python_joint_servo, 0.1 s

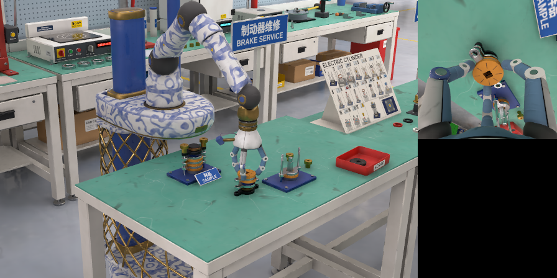R joints 21 48 19 94 -21 41 -111, 559 -68 70, 0 0 -100, -48 88 0, 56, tips 0 -34 147, 32 19 147, -32 18 147. Torso joints 579. Base. Camera 1769 -1375 848, -68 64 -35, 68 73 1
arm.servo_j([0.367, 0.831, 0.323, 1.644, -0.361, 0.723, -1.942])
arm.gripper.move(0.056)
arm.move_thumb(0.000, -0.034, 0.147)
arm.move_index(0.032, 0.019, 0.147)
arm.move_middle(-0.032, 0.018, 0.147)
torso.move(0.579)
base.move(0.000, 0.000, 0.000)

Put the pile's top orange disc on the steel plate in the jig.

arm.gripper.move(0.038)
arm.move_thumb(0.000, -0.021, 0.142)
arm.move_index(0.017, 0.009, 0.141)
arm.move_middle(-0.016, 0.009, 0.141)
